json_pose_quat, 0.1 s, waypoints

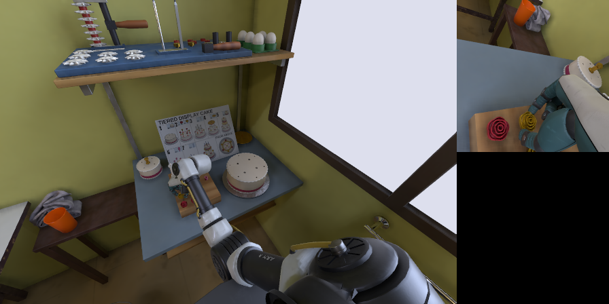R 559 -106 66, 0 0 -100, 70 71 0, 14, tips 15 26 124, 15 66 126, 6 44 74, -10 40 66, -22 39 59. Base. Head -32 40. Camera 65 -47 699, 65 -40 -65, -53 -85 0
{"arm": {"position": [0.559, -0.106, 0.066], "rotation": [0.001, -0.378, -0.926, 0.000], "gripper": 0.014, "thumb": [0.015, 0.026, 0.124], "index": [0.015, 0.066, 0.126], "middle": [0.006, 0.044, 0.074], "ring": [-0.010, 0.040, 0.066], "little": [-0.022, 0.039, 0.059]}, "base": [0.000, 0.000, 0.000], "head": [-0.558, 0.700]}

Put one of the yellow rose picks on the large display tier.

{"arm": {"position": [0.559, -0.106, 0.067], "rotation": [0.004, -0.380, -0.925, -0.001], "gripper": 0.000, "thumb": [0.016, 0.038, 0.121], "index": [0.017, 0.054, 0.122], "middle": [0.006, 0.044, 0.072], "ring": [-0.010, 0.040, 0.064], "little": [-0.021, 0.039, 0.057]}, "base": [-0.001, 0.001, 0.000], "head": [-0.554, 0.702]}
